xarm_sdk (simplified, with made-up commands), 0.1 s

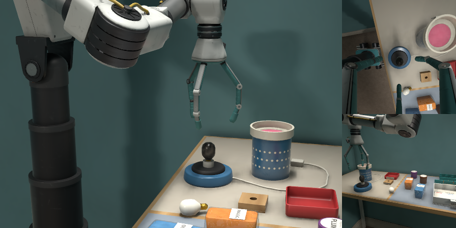R 412 84 159, 0 -1 -100, 84 -55 0, 109, tips 0 -61 200, 52 30 200, -52 30 200. Base. Camera 823 -1137 505, -37 89 -25, 92 38 -1
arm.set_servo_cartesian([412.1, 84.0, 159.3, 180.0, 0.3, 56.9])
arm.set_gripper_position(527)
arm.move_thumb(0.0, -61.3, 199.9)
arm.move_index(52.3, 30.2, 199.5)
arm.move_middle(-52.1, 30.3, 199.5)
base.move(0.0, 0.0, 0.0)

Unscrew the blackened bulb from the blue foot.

arm.set_servo_cartesian([411.9, 83.7, 137.4, 179.9, 0.1, 45.3])
arm.set_gripper_position(436)
arm.move_thumb(0.0, -50.5, 199.8)
arm.move_index(42.6, 24.3, 199.5)
arm.move_middle(-42.4, 24.4, 199.5)
base.move(0.0, 0.1, 0.0)
